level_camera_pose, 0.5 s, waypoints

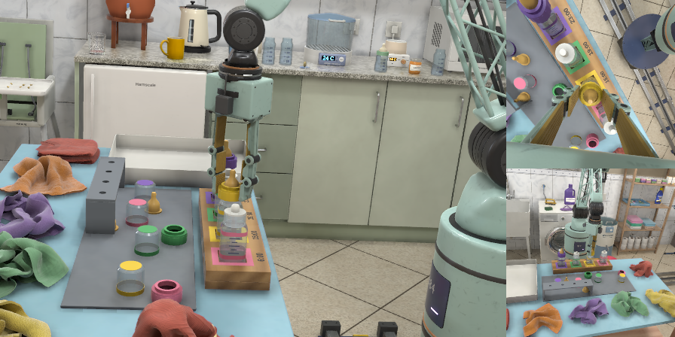R -5 523 1481, 0 100 0, 83 0 -55, 57. Base. Camera 683, 2 31 95, 100 -8 0
R499631620500600500583500445057 B500500500

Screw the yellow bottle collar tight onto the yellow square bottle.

R499631620500600500527500404048
